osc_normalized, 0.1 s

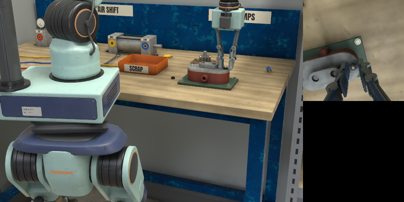R 367 -414 77, 1 0 -100, -27 -96 -1, 21. Camera -1048 -367 487, 92 14 -36, 14 -99 -2

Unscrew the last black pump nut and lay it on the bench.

[0.000, 0.000, 0.000, 0.001, 0.000, 0.013, 1.00]
